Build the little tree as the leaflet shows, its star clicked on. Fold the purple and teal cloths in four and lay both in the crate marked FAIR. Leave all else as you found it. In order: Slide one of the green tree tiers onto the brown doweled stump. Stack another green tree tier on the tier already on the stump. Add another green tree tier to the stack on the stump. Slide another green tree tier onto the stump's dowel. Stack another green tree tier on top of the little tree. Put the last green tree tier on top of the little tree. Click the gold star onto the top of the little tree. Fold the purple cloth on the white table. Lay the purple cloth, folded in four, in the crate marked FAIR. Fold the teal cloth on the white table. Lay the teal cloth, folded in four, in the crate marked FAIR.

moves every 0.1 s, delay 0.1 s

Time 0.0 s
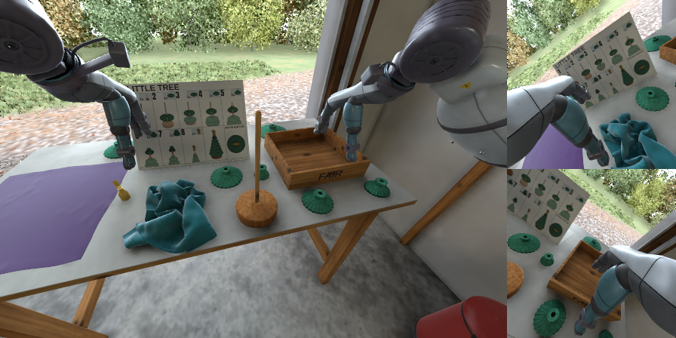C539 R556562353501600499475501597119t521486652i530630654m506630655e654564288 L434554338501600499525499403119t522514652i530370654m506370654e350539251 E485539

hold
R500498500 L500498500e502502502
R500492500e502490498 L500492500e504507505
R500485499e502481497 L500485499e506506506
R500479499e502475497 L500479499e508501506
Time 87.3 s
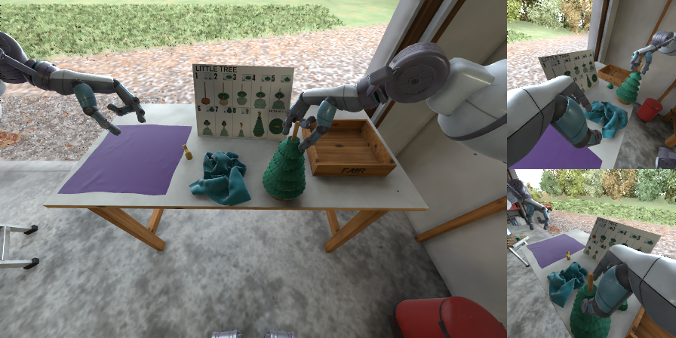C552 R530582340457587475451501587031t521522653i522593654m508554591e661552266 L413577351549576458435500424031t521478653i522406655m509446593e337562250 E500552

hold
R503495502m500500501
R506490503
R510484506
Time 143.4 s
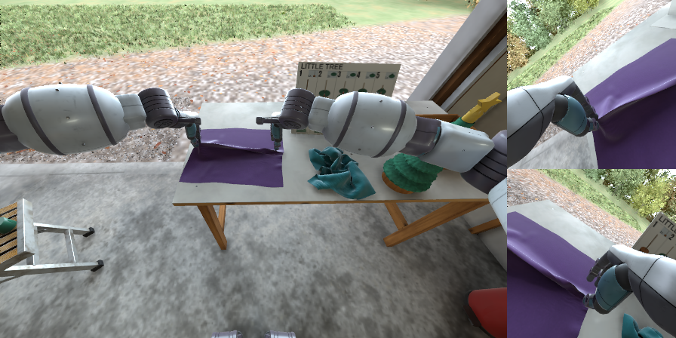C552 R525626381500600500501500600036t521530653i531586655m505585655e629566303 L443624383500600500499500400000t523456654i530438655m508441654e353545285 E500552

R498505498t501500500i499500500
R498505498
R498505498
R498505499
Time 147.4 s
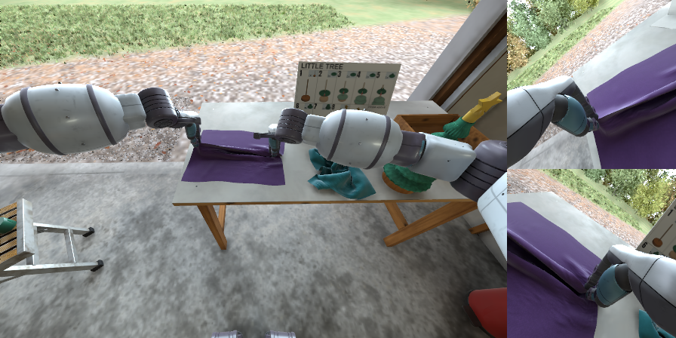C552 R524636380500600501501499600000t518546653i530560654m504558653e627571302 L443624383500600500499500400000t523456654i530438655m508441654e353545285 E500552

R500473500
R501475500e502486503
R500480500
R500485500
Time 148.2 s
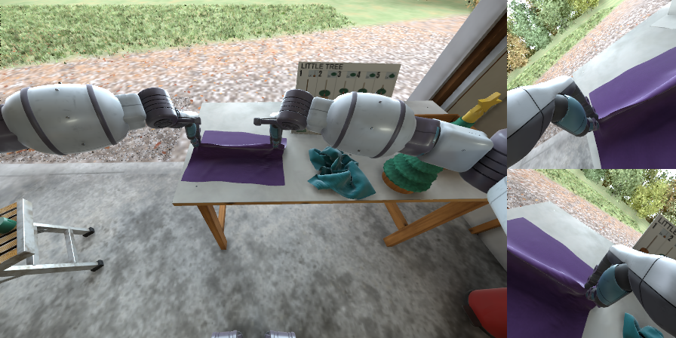C552 R524624380500600501501499600000t518546653i530561654m504558653e628566303 L443624383500600500499500400000t523456654i530438655m508441654e353545285 E500552

hold
hold
R500495506 L500494506
R501488513 L500486512
R501480521 L500477519
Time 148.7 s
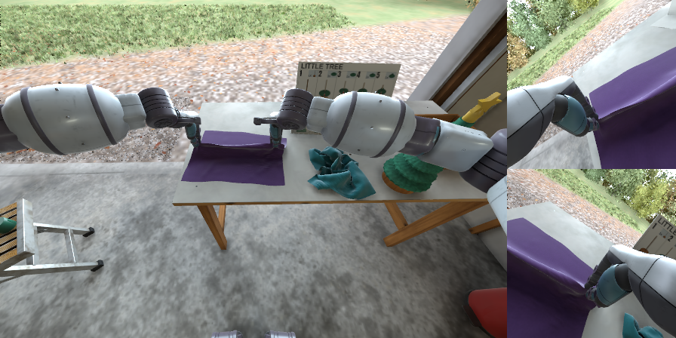C552 R524622382500600501501499600000t518546653i530561654m504558653e628565304 L443622385500600501499501400000t523456654i530438655m508441654e354544286 E500552

R502475526 L500472523e508487511
R502469531499500500500e490482513 L500466529e511483514
R502464536e488479515 L501461534e514482515
R502462539e485479515 L500459537e515483518
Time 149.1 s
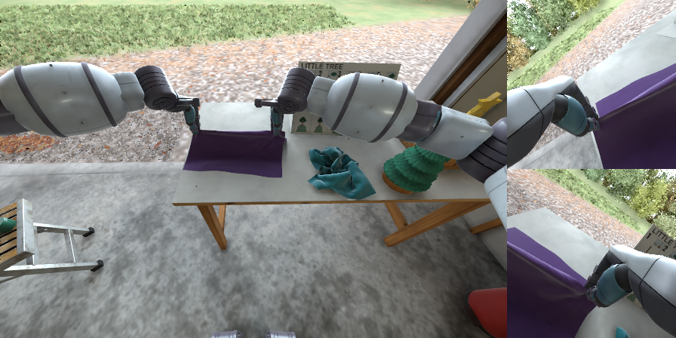C552 R525610395500600500501500600000t518546653i530561654m504558653e624558309 L443608396500600500499500400000t523456654i530438655m508441654e358538291 E500552

R501462540e484481515 L500459538
R501464539e483482515 L500462537
R501468535e484484513 L500466534
R501477525 L501477525
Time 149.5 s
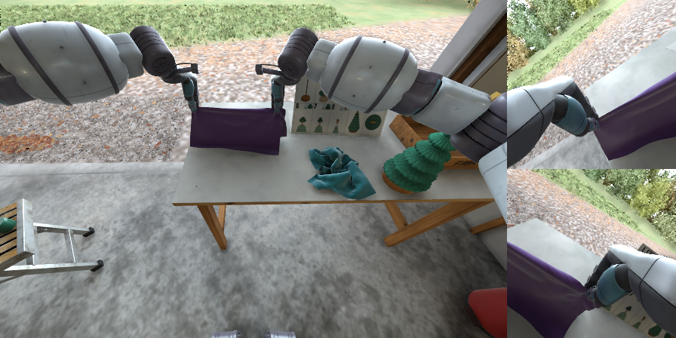C552 R525595410500600499501501600000t518546653i530561654m504558653e617551314 L443593411500600500498500400000t523456654i530438655m508441654e364532298 E500552

R500488513 L500489514
R500504499 L499504499
R500514487 L500515487500500500500
R500525476 L500525475
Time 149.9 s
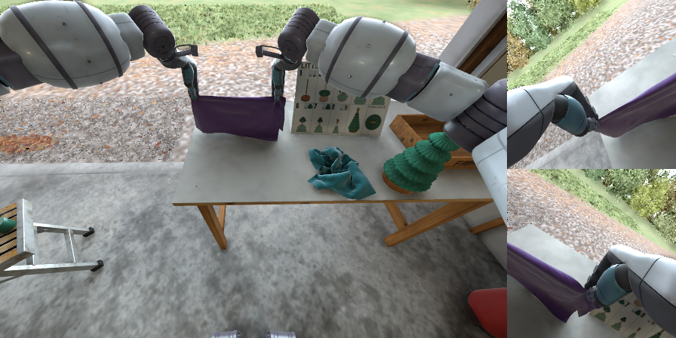C552 R525594413500600500501500600000t518546653i530561654m504558653e616551315 L443591414500600500499500400000t523456654i530438655m508441654e365533299 E500552

R500531469 L499531467
R500533466e516514487 L499534463e483511482
R500532465 L499534463e484510482
R499529466 L500532464e485509483
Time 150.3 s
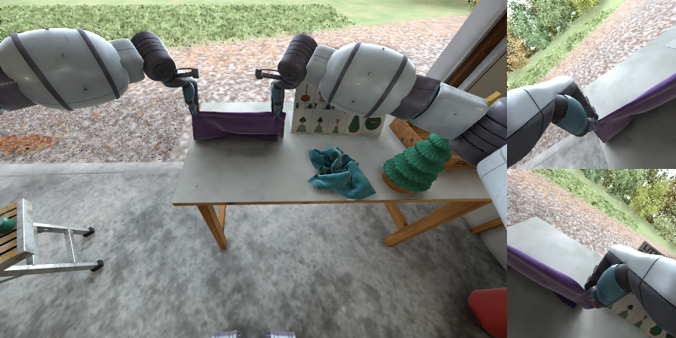C552 R525607399500600501501499600000t518546653i530561654m504558653e623557310 L443606399500600500499500400000t523456654i530438655m508441654e359538292 E500552

R500530466 L500531464
R500531467 L499532464
R500528469 L500528466
R499526470e509511489 L500528468
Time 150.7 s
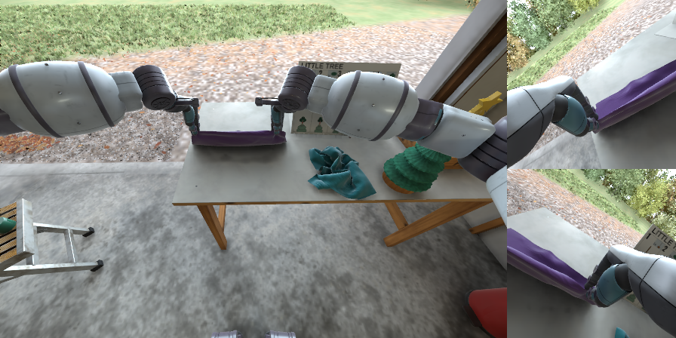C552 R525617387500600501501499600000t518546653i530561654m504558653e628564304 L443616386500600500499500400000t523456654i530438655m508441654e353542285 E500552

R500524472e508509490 L500526470
R500522474e507509491 L500523473
R500521476e505510492 L500522474
R499517478 L499519477
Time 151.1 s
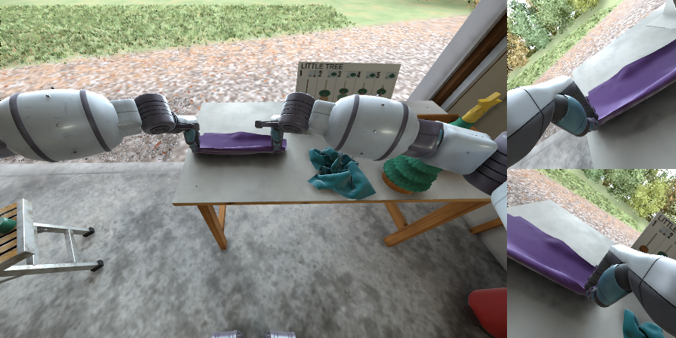C552 R525628374500600501501499600000t518546653i530561654m504558653e631568301 L443627373500600500499500400000t523456654i530438655m508441654e350546280 E500552

R500515480 L499517479
R500512483 L500514483
R500510486t507534485m503491495 L500511486t503461483i498524489
R499507491t506524491i499487494m502498498 L500507489t502472489i499513494m498503497
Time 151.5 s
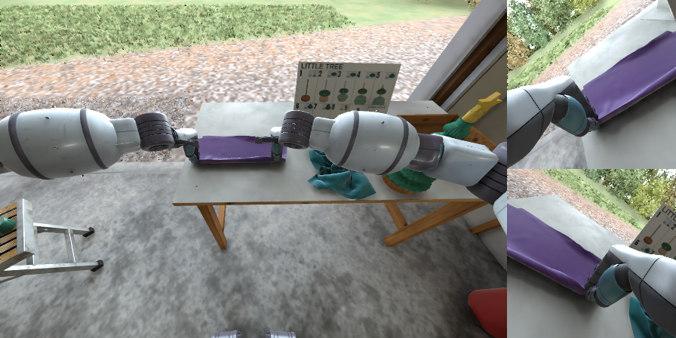C552 R525633367500600500501500600000t519546653i530560654m505559653e632571298 L443633366500600500499500400000t523456654i530438655m508441654e348549277 E500552

R500505493t504503498i500507500m500513501 L500504492t500494496i500493500m499487500
R500502495t503489500i500520501m499522502 L500502496t499510498i499482500m498483500e499497499
R500501496t503485501i500521501m500517500 L500501497t499515499i500480500m499479501
R500500497t501485501i500517500m500513500 L500500497t499515501i500484499m499485501
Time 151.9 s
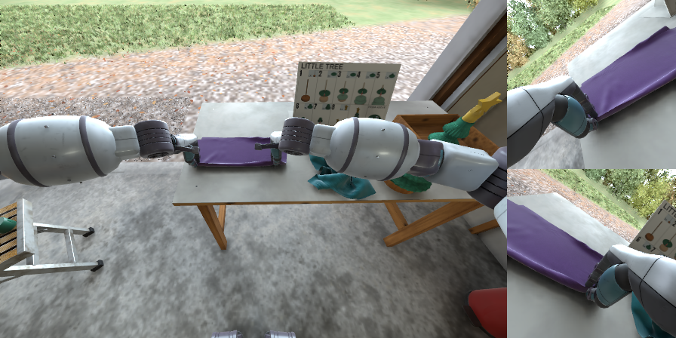C552 R524635365500600500501500600020t522538653i530578655m506578654e633572297 L443635364500600500499500400018t522462652i530422655m506424654e347549276 E500552

R500501497t500494500i500506499m500505500 L500501496t499506501i500494500m500493501
R500499496t500499500 L500500496t500501501
R500499494i500499500 L500499494i500501500
R500498491 L500498491i500501500
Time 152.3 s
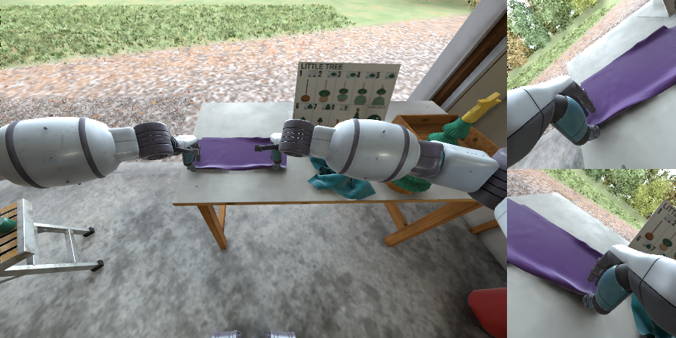C552 R524635363500600500501500600031t522532653i530584654m506583654e633572297 L443635362500600500499500400031t521468653i530416655m506416655e347549275 E500552

R500497489 L500497489
R500497487e503497499 L500497487
R500497488 L500497487
R500498489 L499498489
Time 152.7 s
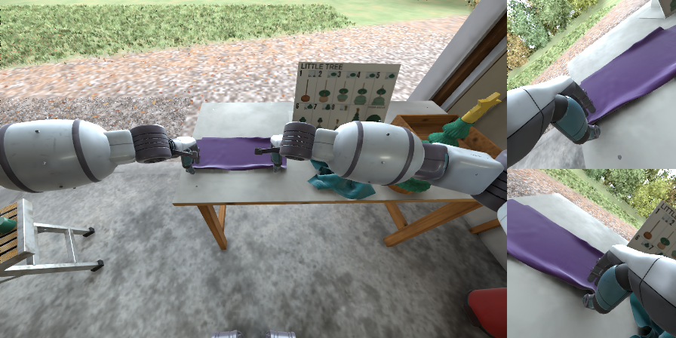C552 R524633358500600500501500600030t522532653i530583654m506583654e635571296 L443633357500600500499500400031t521468653i530417655m506417655e345549272 E500552

R500498492 L500498492
R500500495 L500499495
L500500498
hold
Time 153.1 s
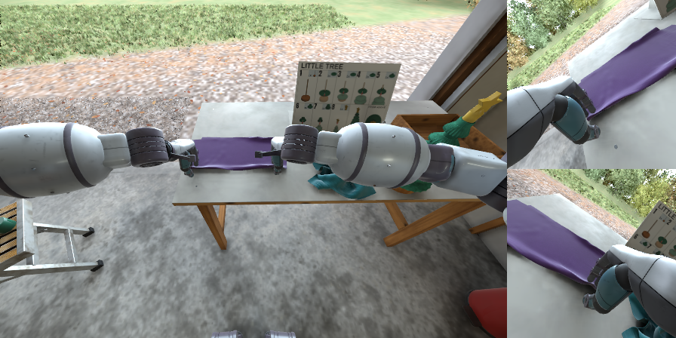C552 R524633356500600500501500600030t522532653i530583654m506583654e635571295 L443632354500600500499500400031t521468653i530417655m506417655e344549271 E500552

hold
hold
R497496503500497500500t500496500i500504500m500504500 L503496501500503500500t500503500i500497500m500497500
R494492506500494500500t500493500i500508500m500508500 L506492502500506500500t500506500i500493500m500493500e501494502
R490487510500490500500t500491500i500509500m500509500 L510488503500510500500t500509500i500491500m500491500e500491502
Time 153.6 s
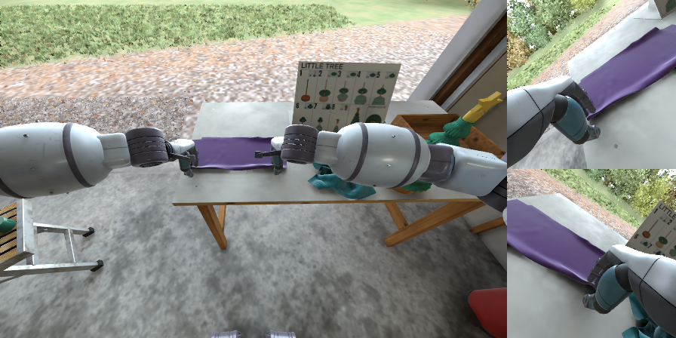C552 R524632357500600500498500600035t522530653i530585654m506586654e635570296 L443632355500600500496500400034t521469654i530415655m506415655e344548271 E500552

R488485513500487500500 L512485503500513500500e501489503
R486482517500484500500 L515483504500516500500
R484480519500482500500 L516481506500518500500
R483481521501481500500 L517483506500520500500
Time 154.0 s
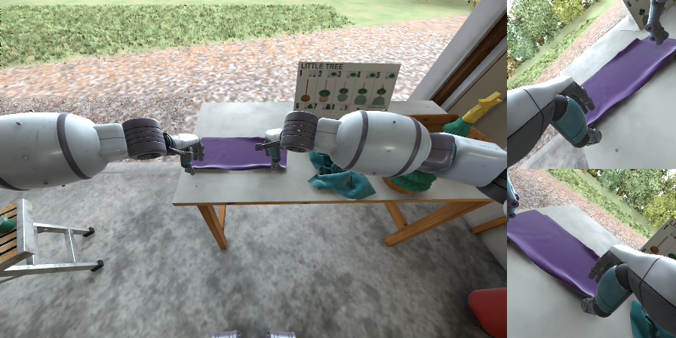C552 R518625363501600500476500597050t522523653i530593654m506593654e633566299 L449625356499600500474500403049t521477653i530407655m506407655e345544273 E500552

R483485523501480501500e494485510 L517485507500520499500
R484490525500480501500 L517490506499520499500
R484493527500480501500 L516493507500520499500
R485497528500480501500 L516498508500520500500e508492513
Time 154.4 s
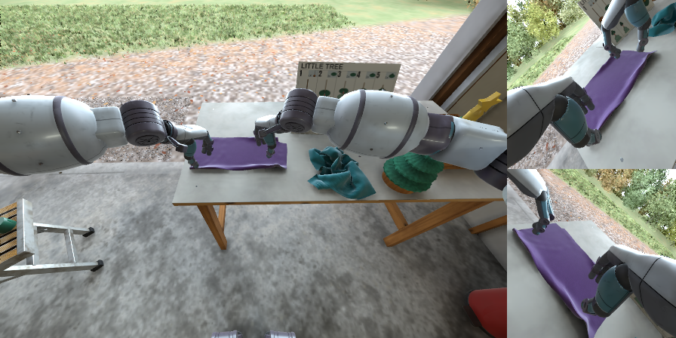C552 R511620373501600500450501587050t522523653i530593654m506593654e629560304 L456620359500600500448500415049t521477653i530407655m506407655e347541276 E500552

R485499529501480501500 L515499508500520500500
R485499529501480501500 L516500508499520500500
R485501528501480500500 L515501507499520499500
R485500529501480500500 L515500508500520499500
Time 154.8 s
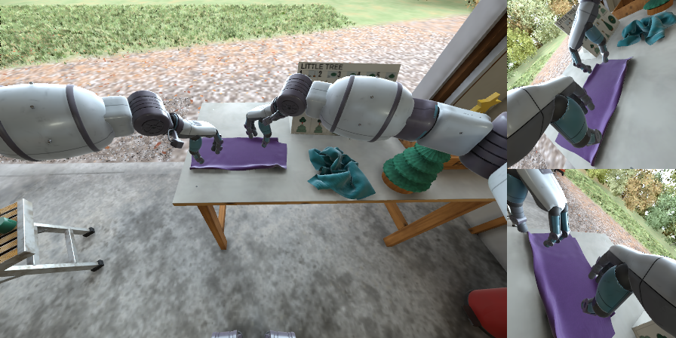C552 R505620383500600500430500572050t522523653i530593654m506593654e622559310 L462620362500600500429499430049t521477653i530407655m506407655e351539282 E500552

R484500528500480501500 L515500508500520500500
R484500526500480501500 L516501507500520500500
R484501524501480500500 L517501506500520500500
R483503520501480500500e470504516 L518503505500520500500e516504519
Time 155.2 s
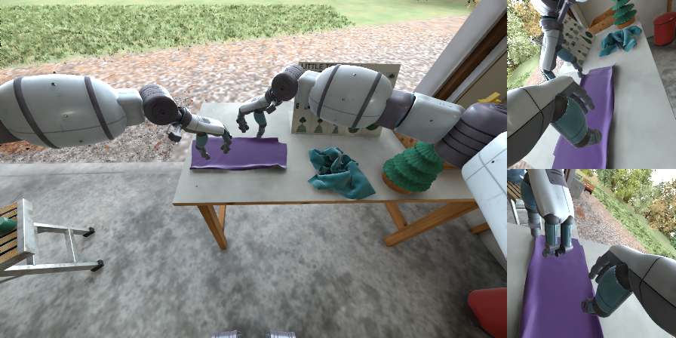C552 R498620395500600500411500546050t522523653i530593654m506593654e611560316 L469620365500600500410500456049t521477653i530407655m506407655e356540289 E500552

R481503515501480500500 L519504504500520500500
R480505509501481500500 L520505502500520500500
R479505504501481500500 L521505501500519500500
R481506502500483500500 L519505501500517500500
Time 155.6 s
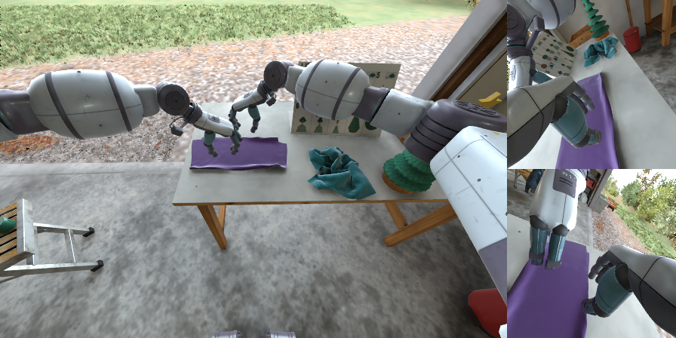C552 R491622400500600500402500520050t522523653i530593654m506593654e599563322 L477622366500600500402500482049t521477653i530407655m506407655e363543297 E500552

R483505501500485500500 L517505500500515500500
R487505500500488500500 L513504500500512500500e514504513
R490503500501491500500 L510503500500509500500
R495502500
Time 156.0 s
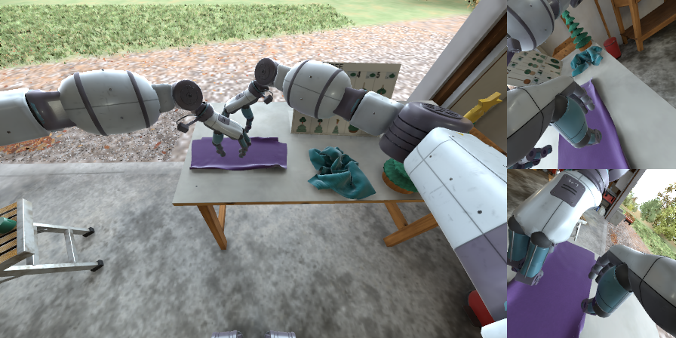C552 R485623400500600500400500502050t522523653i530593654m506593654e590565324 L483623366500600500400500500049t521477653i530407655m506407655e369545302 E500552

R498499500
R499499499500500500500 L500500500500500500500
hold
hold
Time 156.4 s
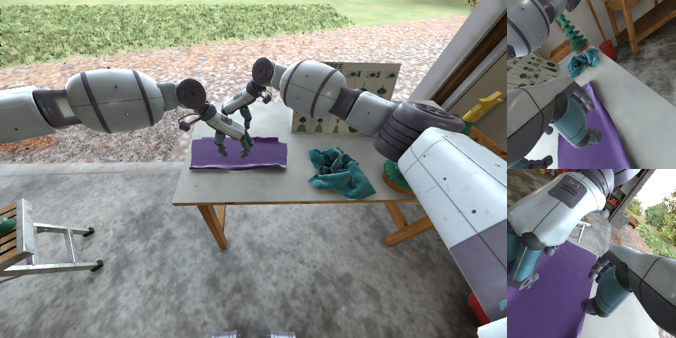C552 R484623400500600500400500501050t522523653i530593654m506593654e589565325 L483623366500600500400500501049t521477653i530407655m506407655e370546303 E500552

R509500500t500504500i500497500m500497500e507496498
R518499498t500508500i500493500m500493500
R530498497t500510500i500491500m500490500
R537500494t499500500i501500500m500499500
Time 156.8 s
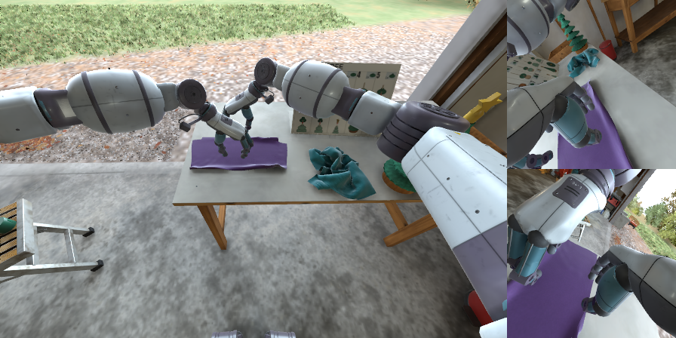C552 R490623399500600500400500501036t522530653i530586655m506586655e595565323 L483624366500600500400500501049t521477653i530407655m506407655e370546303 E500552

R545499494500500499500t500508498i500495499m500498499e535498486
R550500493t500499500i500499500m500498500e537495485
R553502492500500498500t500502500i500496500m500495500
R553505491499500497500t500501501i500497501
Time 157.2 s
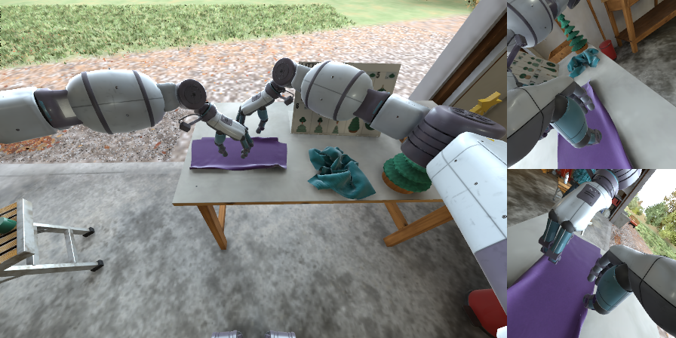C552 R510623396501600501400501501031t521532653i530584654m506583654e610564316 L483624366500600500400500501049t521477653i530407655m506407655e370546303 E500552

R552507490499500496500i500497500m500497500
R551509491499500495500t501510498i500494498m500496499e530496482
R546509491500501495500t499500500i500499500m500499500e527495483
R539508493500501496500t500503499i500498500m500499500e522495486
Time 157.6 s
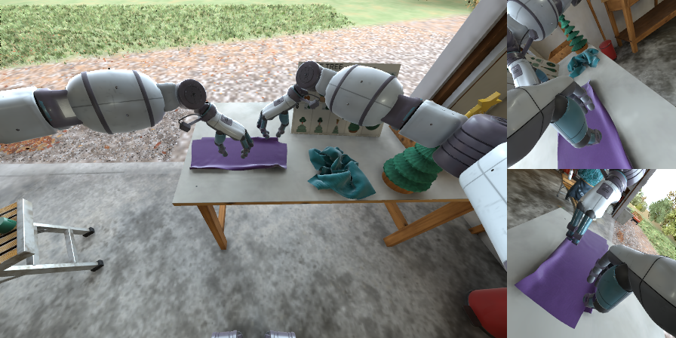C552 R528626393506600500400506502020t522538652i530579653m506579654e622563309 L483624366500600500400500501049t521477653i530407655m506407655e370546303 E500552

R530507493499500497500t501510498i500493499m500497499
R523506495499500497500t500498501i500501501m500501501
R512503498i500504501m500502501
R504501500
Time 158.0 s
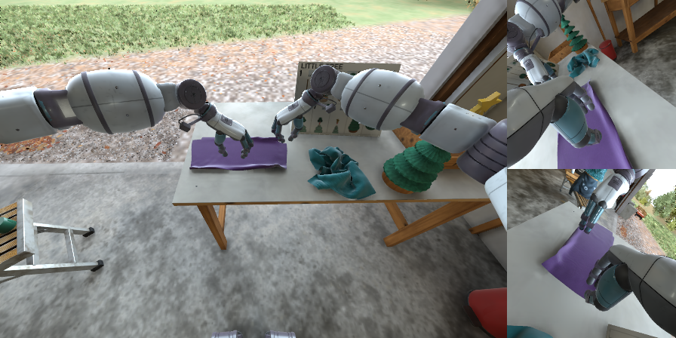C552 R540629390510599500401510502021t522538653i530579655m506580655e627562305 L483624366500600500400500501049t521477653i530407655m506407655e369546303 E500552

hold
hold
R502504499
R504509498
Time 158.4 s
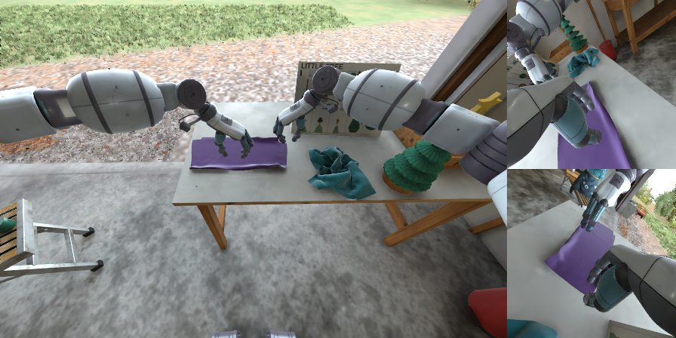C552 R541629390510599500401510502025t521535653i530581655m506581655e627563305 L483624366500600500400500501049t521477653i530407655m506407655e370546303 E500552

R506514497
R507516497
R506516497
R503514498
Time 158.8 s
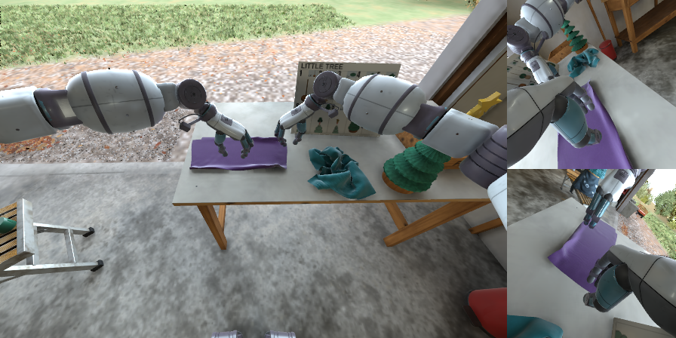C552 R543635389510599500401510502025t521535653i530581655m506581655e628565303 L483624366500600500400500501049t521477653i530407655m506407655e370546303 E500552

R501510500
R500508500
hold
hold
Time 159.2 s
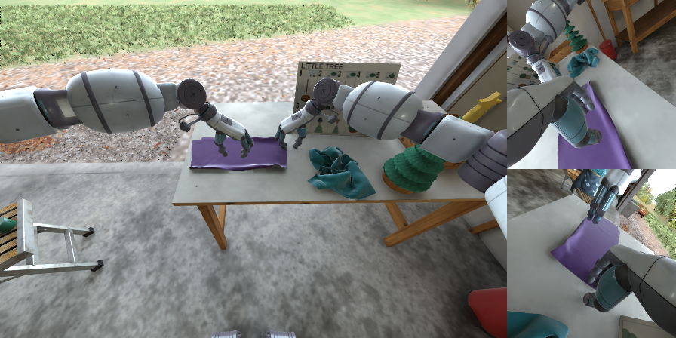C552 R543638389510599500401510502024t521535653i530580654m506581655e628567303 L483624366500600500400500501049t521477653i530407655m506407655e370546303 E500552

hold
R500503502
R499503505e496497504
R498503509i500502500
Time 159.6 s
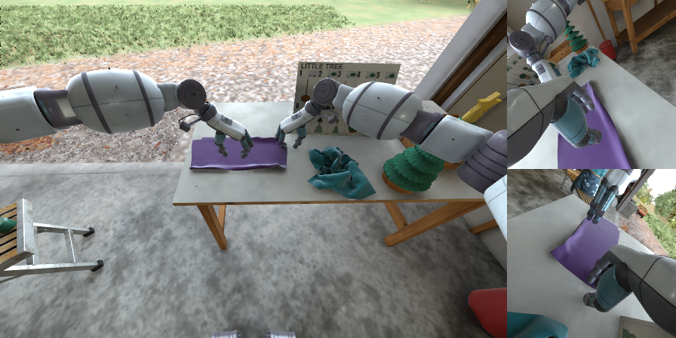C552 R543638390510599500401510502024t521535653i530579654m506580655e628567304 L483624366500600500400500501049t521477653i530407655m506407655e370546303 E500552

R497503513
R496503514
R496502515i500503501m500501500
R497502514
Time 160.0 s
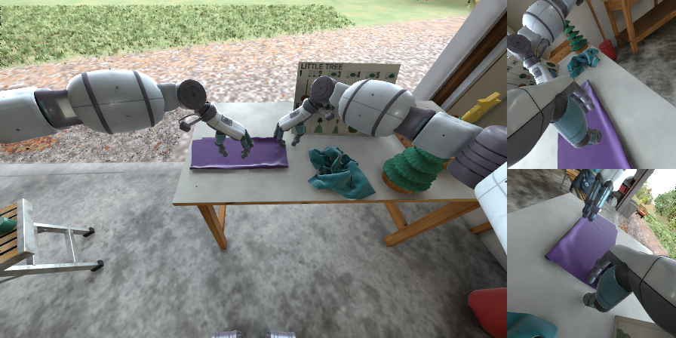C552 R542638395510600500401510502025t521535653i530580654m506580654e624567307 L483624366500600500400500501049t521477653i530407655m506407655e370546303 E500552

R496502514i500503501
R496503514i500503501
R496503514
R497503513
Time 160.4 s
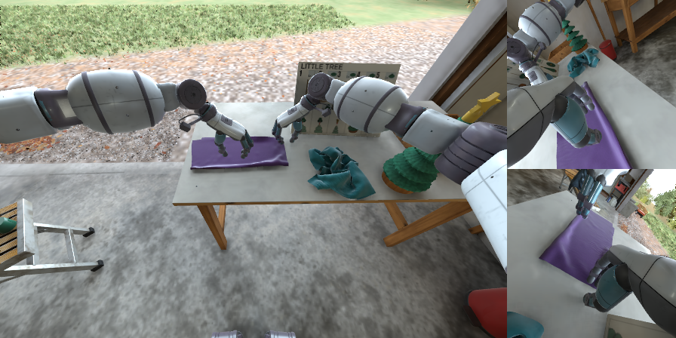C552 R540638400510600499401510502025t521535653i530580654m506581654e619567310 L483624366500600500400500501049t521477653i530407655m506407655e370546303 E500552

R498502511i500504501
R499499507
R499493503
R500481500i500503501e504488501
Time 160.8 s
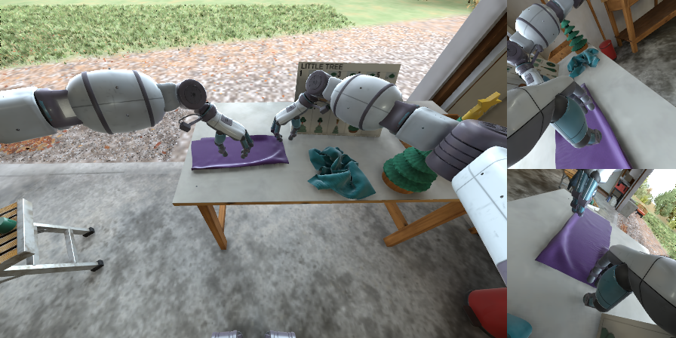C552 R540636403510599500401510502027t521535653i530583655m506581654e616567311 L483624366500600500400500501049t521477653i530407655m506407655e370546303 E500552

R500471500i500499500e506483501
R500476499i500498500
Ri500497499
R500500500
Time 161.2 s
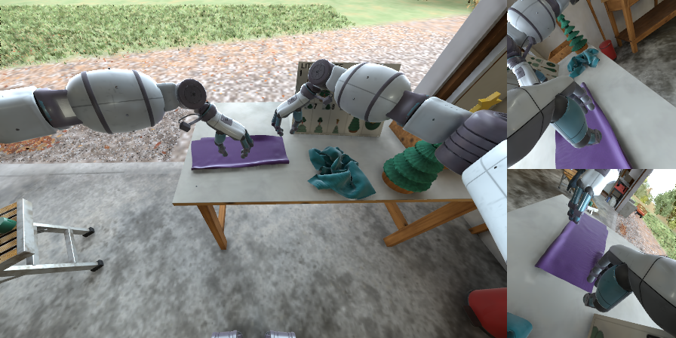C552 R540628403511599500401511502026t521535653i530582655m506581654e618562312 L483623366500600500400500501049t521477653i530407655m506407655e370546303 E500552

hold
hold
R492497499t500497500i500504500m500503500
R482495499t500493500i500507500m500507500
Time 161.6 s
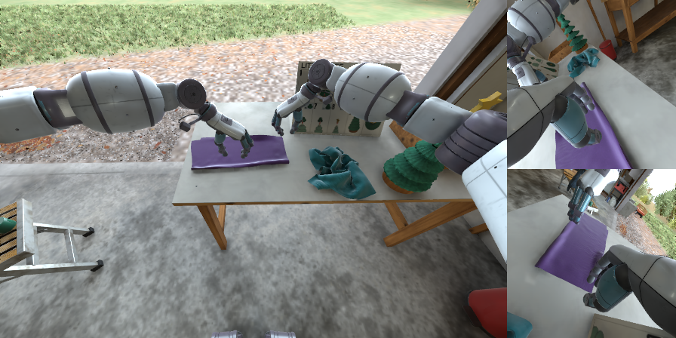C552 R539628402511599500401511502027t521534653i530581654m506582654e617562312 L483624366500600500400500501049t521477653i530407655m506407655e370546303 E500552

R471493498t500490500i500510500m500510500
R465492498500499501500t500491500i500509500m500509500
R457491497e480497512
R451492497500498502500e475497514
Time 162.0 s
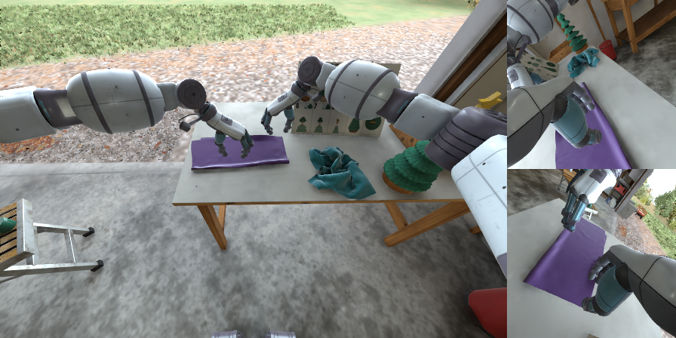C552 R525625402510600500400510502048t521524653i530592654m506592654e611562316 L483624366500600500400500501049t521477653i530407655m506407655e370546303 E500552

R447494497500497503500e472498515
R446498497500496503500
R445499497500496504500
R446498498500496504500
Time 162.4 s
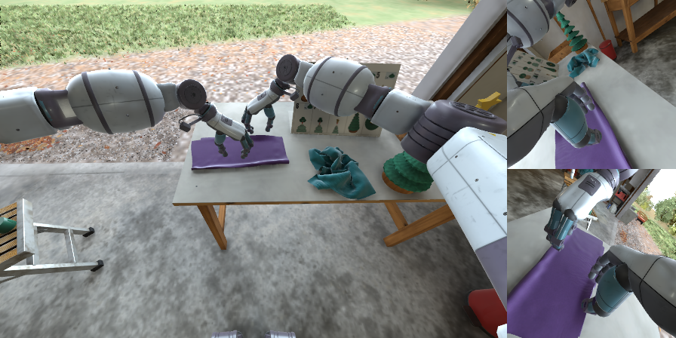C552 R503624401506600500400506497049t521523653i530593654m506593654e599563322 L483624366500600500400500501049t521477653i530407655m506407655e370546303 E500552

R453500498500496504500e469505510
R460500498500496504500e473503509
R469500499500497503500
R477500499500498502500
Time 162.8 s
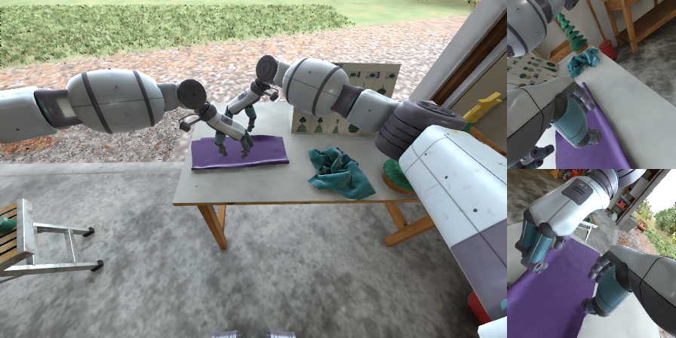C552 R486624400501600500400501491049t521523653i530593654m506593654e587564325 L483624366500600500400500501049t521477653i530407655m506407655e370546303 E500552

R487500500
hold
hold
hold
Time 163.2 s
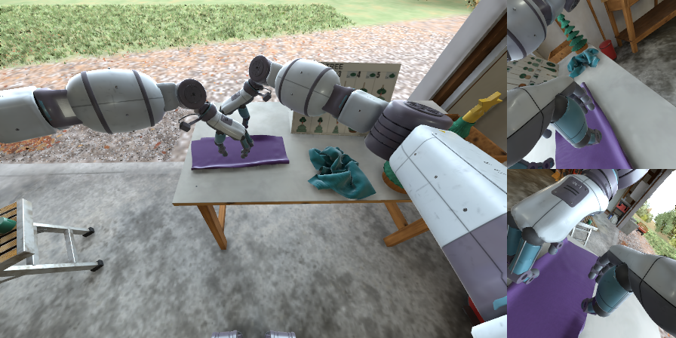C552 R483624400500600500400500491049t521523653i530593654m506593654e585565326 L483624366500600500400500501049t521477653i530407655m506407655e370546303 E500552

hold
R501506500 L502507502500498500500
R501514500500499501500 L504514504500496500500
R502524500 L506522506500493500500
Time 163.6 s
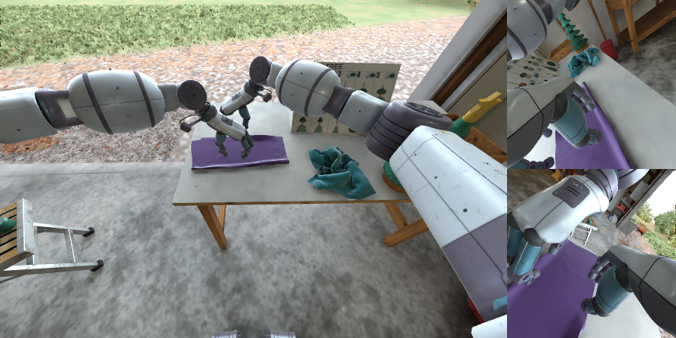C552 R483627400500600500401500490049t521523653i530593654m506593654e585566326 L485627367500600500400500498049t521477653i530407655m506407655e370547303 E500552

R502528501 L507525508500492499500
R502527501e497511497 L505525506500494499500
R501521501e497508498 L503522503500496499500
R500515500e498505499 L501514501
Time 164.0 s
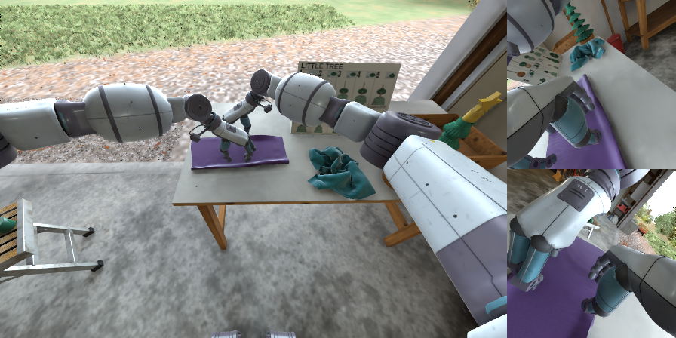C552 R484637400499600500401499490049t521523653i530593654m506593654e583571324 L487636369501600499401501489050t521477653i530407655m506407655e372552304 E500552

R500511499 L501510500
R500505500
hold
L499508500
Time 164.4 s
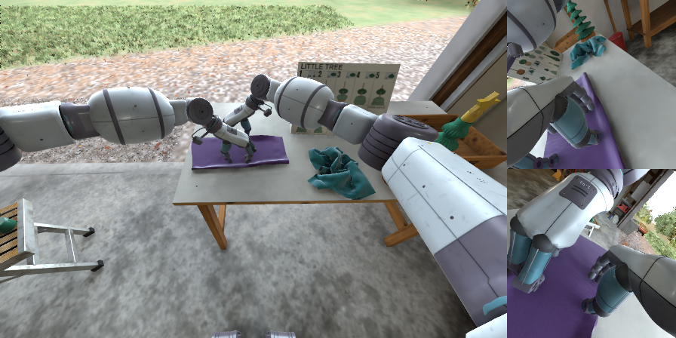C552 R484638400500600500401500490049t521523653i530593654m506593654e583572325 L487636370501600500401501489050t521478653i530407655m506407654e373552305 E500552

Rt501499500 Lt501499500
Rt501499500 Li501499500
Rt501505500i500497500m500497500 Lt501494500i500503500m500503500
Ri500496500m500495500 Li500505500m500505500
Ri500496500m500495500
Rt501505500i500496500m500495500 Lt500494500i500505500m500505500
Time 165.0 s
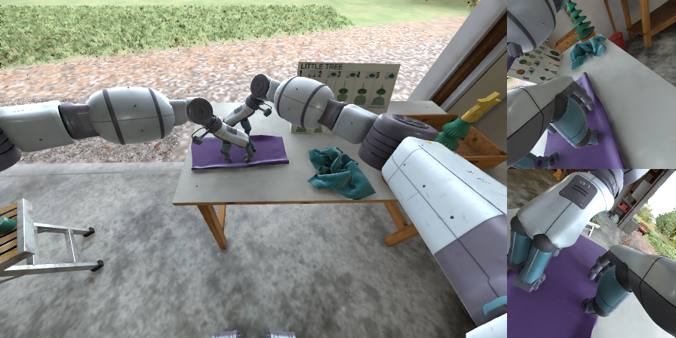C552 R484638401500600500401500490045t521524653i530590654m506589654e583572325 L486636370501600500401501489046t521477654i530410655m506411654e373552305 E500552

Rt501505500i500496500m500495500 Li500505500m500505500
Rt501506500i500496500m500495500 Lt500493500i500505500m500505500
Rt500506500i500496500m500495500 Li500505500m500505500
Rt500507499i500496500m500495500 Lt500492499i500505500m500505500
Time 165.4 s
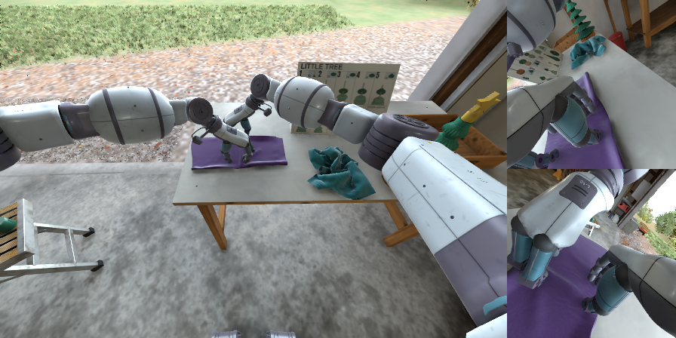C552 R484638401500600500401500490036t521527654i530584654m506582654e583572325 L486636370500600500401500489039t521476654i530416655m506417654e373552305 E500552

Rt500507499i500496500m500495500 Lt500491499i500505500m500505500
Rt501507499i500496500m500495500 Li500505500m500505500
Ri500496500m500495500 Lt501493500i500505500m500505500
Rt500506500i500496500m500495500 Lt501493500i500505500m500505500
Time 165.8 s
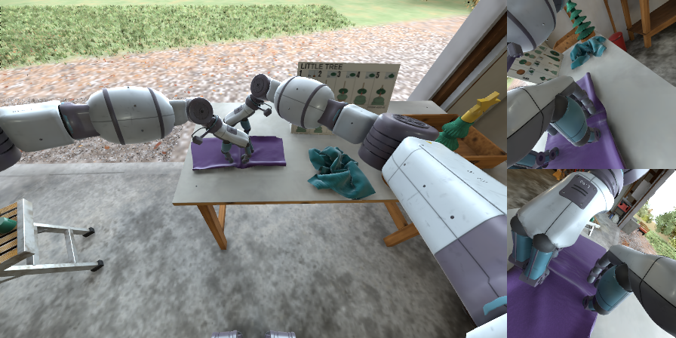C552 R484638401500600500401500490028t521530653i530580654m506577654e583572325 L486636370501600500401501489030t521472654i530420655m506423655e373552305 E500552

Ri500496500m500495500 Lt501493500i500505500m500505500
Rt500506500i500495500m500495500 Lt501492500i500506500m500505500
Rt500507500i500495500m500495500 Lt501491499i500506500m500506500
Rt500508500i500495500m500495500 Lt501490499i500506500m500506500
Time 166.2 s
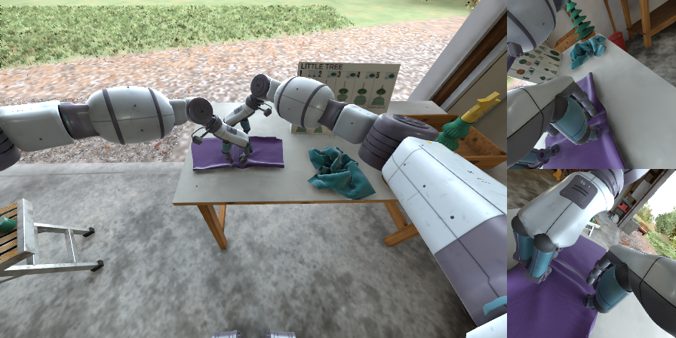C552 R484638401500600500401500490019t521533654i530575655m506570655e583572325 L486636370500600500401500489022t521470654i529427655m506429655e373552305 E500552

Rt500508499i500495500m500495500 Lt500489499i500506500m500506500
Rt500509499i500494500m500495500 Li500506499m500506499
Rt500509499i500494500m500495500 Lt500492499i500507499m500506499
Ri500492499m500496500 Lt500492499
